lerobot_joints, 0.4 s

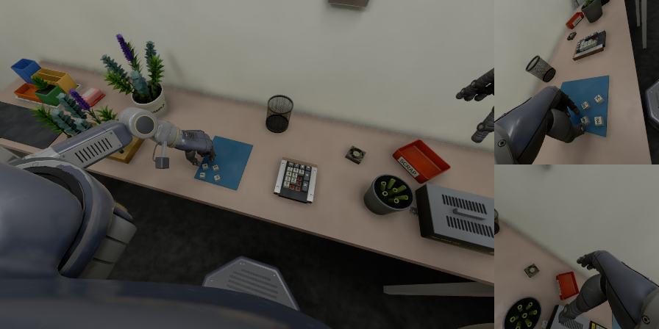R joints 59 81 -52 98 65 -96 25, 517 -313 1164, 0 0 -100, 100 0 0, 96, tips 15 -12 123, 21 106 124, 4 106 125, -13 107 122, -28 104 102. L joints 87 69 -106 106 89 -50 -41, 397 259 895, 0 0 -100, -59 80 0, 10, tips 15 -29 124, 15 -65 125, 7 -43 74, -10 -41 65, -21 -39 60. Torso joints 623. Base. Head 17 59. Camera 98 20 1468, 49 15 -86, 30 -95 0
{"right_j1.pos": 59.3, "right_j2.pos": 80.7, "right_j3.pos": -51.6, "right_j4.pos": 97.5, "right_j5.pos": 64.9, "right_j6.pos": -96.2, "right_j7.pos": 25.2, "right_grip.pos": 100, "right_thumb_x.pos": 14.9, "right_thumb_y.pos": -12.0, "right_thumb_z.pos": 123.1, "right_index_x.pos": 21.1, "right_index_y.pos": 105.6, "right_index_z.pos": 124.2, "right_middle_x.pos": 3.9, "right_middle_y.pos": 106.3, "right_middle_z.pos": 125.3, "right_ring_x.pos": -12.6, "right_ring_y.pos": 106.7, "right_ring_z.pos": 121.6, "right_little_x.pos": -28.2, "right_little_y.pos": 104.4, "right_little_z.pos": 102.2, "left_j1.pos": 87.4, "left_j2.pos": 69.3, "left_j3.pos": -106.5, "left_j4.pos": 105.6, "left_j5.pos": 88.6, "left_j6.pos": -50.0, "left_j7.pos": -40.5, "left_grip.pos": 10, "left_thumb_x.pos": 15.2, "left_thumb_y.pos": -29.3, "left_thumb_z.pos": 124.5, "left_index_x.pos": 15.0, "left_index_y.pos": -64.5, "left_index_z.pos": 125.2, "left_middle_x.pos": 6.7, "left_middle_y.pos": -43.3, "left_middle_z.pos": 73.8, "left_ring_x.pos": -9.7, "left_ring_y.pos": -40.9, "left_ring_z.pos": 65.5, "left_little_x.pos": -21.4, "left_little_y.pos": -39.2, "left_little_z.pos": 59.8, "t1.pos": 622.8, "forward.pos": 0.0, "left.pos": 0.0, "turn_left.pos": 0.0, "pan.pos": 17.3, "tilt.pos": 58.8}

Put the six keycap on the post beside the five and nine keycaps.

{"right_j1.pos": 59.3, "right_j2.pos": 80.6, "right_j3.pos": -51.7, "right_j4.pos": 97.5, "right_j5.pos": 64.9, "right_j6.pos": -96.2, "right_j7.pos": 25.2, "right_grip.pos": 100, "right_thumb_x.pos": 14.9, "right_thumb_y.pos": -12.0, "right_thumb_z.pos": 123.1, "right_index_x.pos": 21.1, "right_index_y.pos": 105.6, "right_index_z.pos": 124.3, "right_middle_x.pos": 3.9, "right_middle_y.pos": 106.3, "right_middle_z.pos": 125.3, "right_ring_x.pos": -12.6, "right_ring_y.pos": 106.7, "right_ring_z.pos": 121.6, "right_little_x.pos": -28.2, "right_little_y.pos": 104.3, "right_little_z.pos": 102.2, "left_j1.pos": 87.9, "left_j2.pos": 68.1, "left_j3.pos": -107.7, "left_j4.pos": 104.8, "left_j5.pos": 87.8, "left_j6.pos": -49.3, "left_j7.pos": -41.7, "left_grip.pos": 10, "left_thumb_x.pos": 15.3, "left_thumb_y.pos": -29.4, "left_thumb_z.pos": 124.5, "left_index_x.pos": 14.7, "left_index_y.pos": -64.5, "left_index_z.pos": 125.1, "left_middle_x.pos": 6.7, "left_middle_y.pos": -43.4, "left_middle_z.pos": 74.0, "left_ring_x.pos": -9.7, "left_ring_y.pos": -39.9, "left_ring_z.pos": 66.2, "left_little_x.pos": -21.2, "left_little_y.pos": -39.3, "left_little_z.pos": 59.8, "t1.pos": 622.8, "forward.pos": 0.0, "left.pos": -0.1, "turn_left.pos": 0.0, "pan.pos": 17.3, "tilt.pos": 58.7}
